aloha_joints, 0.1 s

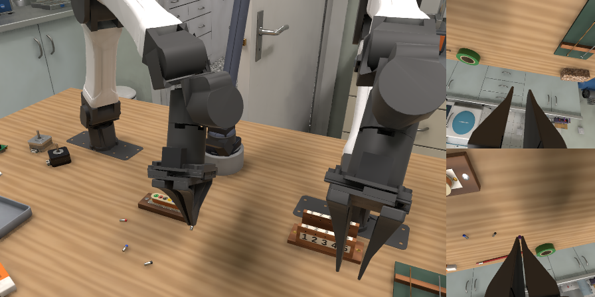R joints 66 23 91 46 111 53, 257 86 66, 45 16 -88, -18 98 9, 4. L joints -11 -36 135 40 82 -8, 302 330 128, 66 -1 -75, 0 100 0, 21. Camera 640 344 457, -77 -41 -50, -47 88 0
[-0.190, -0.625, 2.350, 0.702, 1.439, -0.143, 0.28, 1.160, 0.393, 1.591, 0.795, 1.930, 0.932, 0.05]

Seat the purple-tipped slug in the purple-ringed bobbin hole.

[-0.190, -0.625, 2.350, 0.702, 1.439, -0.143, 0.28, 1.084, 0.441, 1.490, 0.985, 1.752, 0.947, 0.00]
